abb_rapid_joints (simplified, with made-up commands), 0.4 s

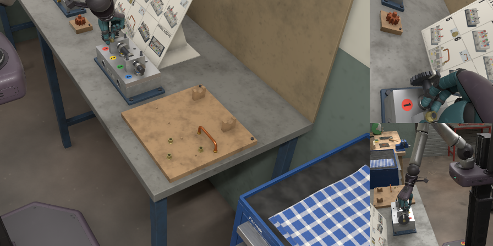R joints 9 47 26 112 -59 -6 15, 497 180 115, -1 -1 -100, 64 77 -2, 17, tips 15 29 125, 27 61 124, 6 62 124, -10 40 66, -21 39 60. Torso joints 852. Base. Camera -17 -1066 971, 41 60 -69, 84 -54 3
MoveAbsJ [9.0,47.1,26.5,112.3,-58.8,-6.3,14.9], v10, fine, tool0;
g_MoveTo 17.4;
Set_thumb [15.1,29.3,124.6];
Set_index [26.7,61.4,124.2];
Set_middle [6.3,61.9,124.0];
Set_ring [-9.6,39.8,65.9];
Set_little [-21.4,39.1,59.7];
Set_torso [852.3];
Set_base [0.0,0.0,0.0];

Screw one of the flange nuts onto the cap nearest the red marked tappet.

MoveAbsJ [37.3,73.9,64.9,104.3,-64.2,26.9,-23.1], v400, fine, tool0;
g_MoveTo 19.4;
Set_thumb [15.2,29.3,124.6];
Set_index [24.7,63.7,125.5];
Set_middle [6.7,64.8,125.8];
Set_ring [-9.7,39.8,65.9];
Set_little [-20.9,39.1,59.2];
Set_base [-0.5,0.2,-0.2];
